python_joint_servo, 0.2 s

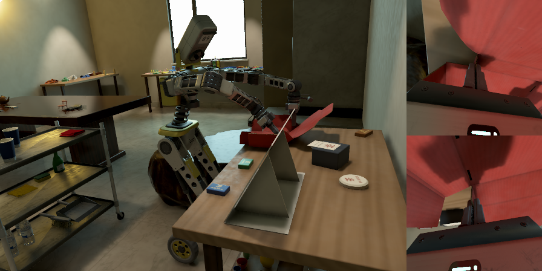R joints 99 25 -123 100 44 -54 97, 564 -101 64, 66 2 -75, -3 100 0, 3. L joints 84 13 -91 44 87 -84 -147, 597 135 59, -1 0 -100, 4 -100 0, 2. Torso joints 378. Base. Camera 872 -1549 537, -43 85 -30, 90 43 -8
right.servo_j([1.726, 0.443, -2.148, 1.738, 0.773, -0.951, 1.693])
right.gripper.move(0.003)
left.servo_j([1.460, 0.219, -1.587, 0.764, 1.527, -1.470, -2.558])
left.gripper.move(0.002)
torso.move(0.378)
base.move(0.000, 0.000, 0.000)

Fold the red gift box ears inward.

right.servo_j([1.780, 0.498, -2.139, 1.910, 0.746, -1.045, 1.758])
right.gripper.move(0.024)
left.servo_j([1.461, 0.219, -1.587, 0.762, 1.527, -1.471, -2.557])
left.gripper.move(0.000)
